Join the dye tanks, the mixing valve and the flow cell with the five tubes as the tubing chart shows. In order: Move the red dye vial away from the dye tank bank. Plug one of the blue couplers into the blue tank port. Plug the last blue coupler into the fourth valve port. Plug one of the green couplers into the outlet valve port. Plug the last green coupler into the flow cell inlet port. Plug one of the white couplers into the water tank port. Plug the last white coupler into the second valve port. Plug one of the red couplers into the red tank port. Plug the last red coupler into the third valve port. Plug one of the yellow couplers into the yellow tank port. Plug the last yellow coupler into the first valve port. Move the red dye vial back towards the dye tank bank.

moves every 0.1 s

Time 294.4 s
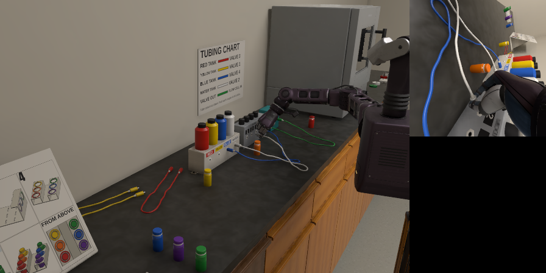C521 R564652653468586540445517419002t513529604i513550606m505538553r491536548l482535543e646602622

R498501500t501510497i502490497
R501499499501500500500t500509498i501492498
Rm500500501r500500501l500500501
Ri501490497
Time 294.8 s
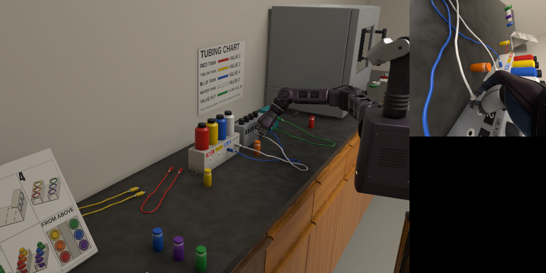C521 R564652653468586540445518419002t513530605i513551607m505538553r491536548l482535543e645602622

hold
hold
R498499500500499500500
R496499501500497500500
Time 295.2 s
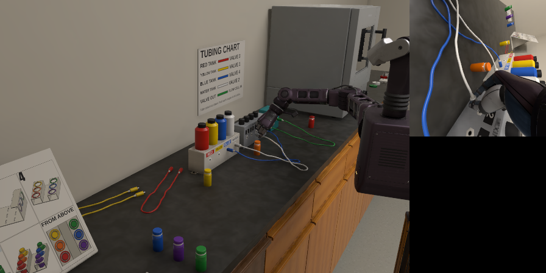C521 R564652653468586540445518419002t513529605i513551606m505538554r491536548l481535544e645602622

R495499501500496501500
R495500501500496501500
R495500502500497500500
R495499503500497500500
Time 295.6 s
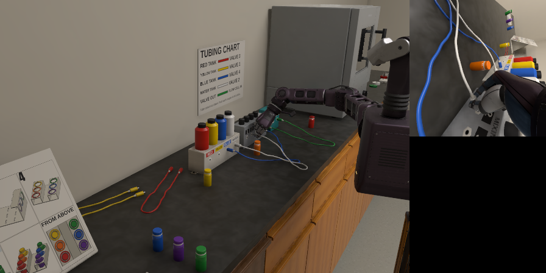C521 R562652654466586538449517416002t513529605i513551606m505538554r491536548l481535544e642603622

R494499503
R495499503
hold
R498499500t500509497m500500501
